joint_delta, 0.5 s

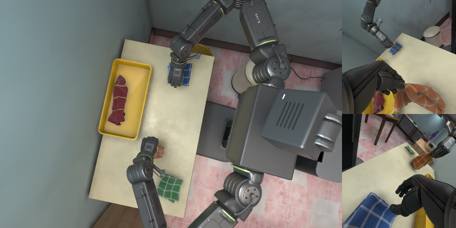R joints 96 62 -109 122 107 -53 -45, 386 -162 92, 1 -10 -99, -9 99 -10, 27, tips 13 19 105, 17 59 105, 3 59 105, -10 59 102, -23 62 92. L joints 104 64 -106 120 113 -58 -39, 409 169 155, 0 9 -100, -3 100 9, 0, tips 11 -39 105, 18 -46 106, 4 -45 107, -10 -38 102, -23 -40 92. Torso joints 661. Base. Camera 356 79 995, 2 -7 -100, -96 -27 0

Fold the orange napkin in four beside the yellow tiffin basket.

R500500500500500500500501t500499500i500500500m500500500r500500500l500500500 L495513478537410560651501t506468483i499519491m501513493r500500500l500500500 B500500500
